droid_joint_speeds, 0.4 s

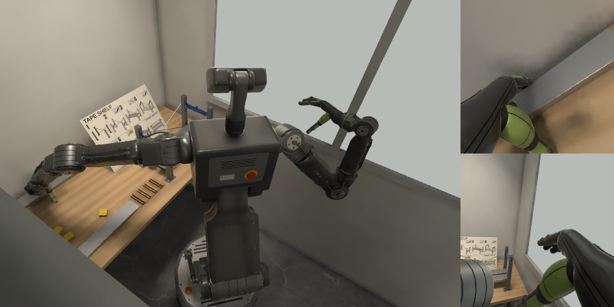R joints 155 139 -63 135 144 -95 27, 118 -317 1247, 41 65 -65, 81 7 58, 96, tips 15 -12 123, 21 106 124, 4 106 125, -13 107 122, -28 104 102. L joints 60 86 -120 53 163 -8 -33, 271 781 792, 0 1 -100, -70 -72 -1, 96, tips 14 17 121, 24 -124 115, 4 -123 122, -10 -40 66, -22 -39 60. Torso joints 456. Base. Camera -661 221 1863, 69 -22 -69, -23 -97 8

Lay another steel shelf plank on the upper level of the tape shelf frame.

[0.00, 0.00, 0.00, 0.00, 0.00, 0.00, 0.00, 0.00, 0.000, 0.000, 0.000, 0.000, 0.000, 0.000, 0.000, 0.000, 0.000, 0.000, 0.000, 0.000, 0.000, 0.000, 0.000, 0.06, 0.03, -0.04, 0.05, -0.10, 0.02, 0.08, 0.10, 0.001, -0.050, 0.006, 0.000, 0.044, 0.024, 0.007, 0.040, 0.006, 0.000, 0.000, 0.000, 0.000, 0.000, 0.000, 0.000, 0.000, 0.000, 0.000]
